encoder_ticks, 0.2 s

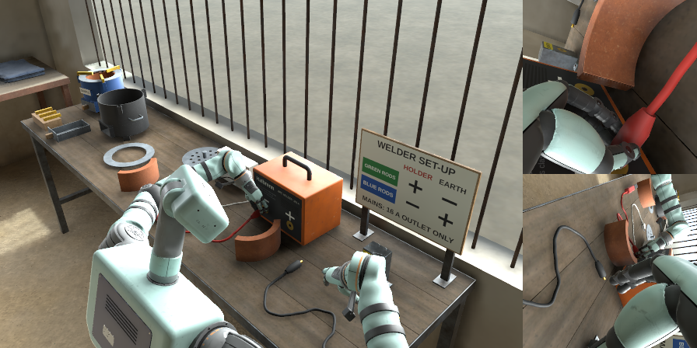R joints 42 96 5 129 -83 74 113, 442 -230 202, 42 0 -91, 0 100 0, 81, tips 13 -10 103, 18 89 104, 3 90 105. L joints 70 66 -33 73 -100 90 72, 645 301 68, 32 -1 -95, 3 100 0, 14, tips 20 -25 104, 19 -51 106, 3 -51 105. Torso joints 105. Base. Camera -211 -712 1010, 56 65 -52, 75 -67 -3
2521,3138,2102,3518,1098,2889,3339,81,13,-10,103,18,89,104,3,90,105,2843,2796,1668,2883,910,3071,2865,14,20,-25,104,19,-51,106,3,-51,105,105,0,0,2048

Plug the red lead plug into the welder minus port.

2531,3139,2091,3516,1098,2889,3339,81,13,-10,103,18,89,104,3,90,105,2844,2795,1669,2879,907,3065,2866,0,17,-55,89,16,-28,95,4,-40,99,105,0,0,2048
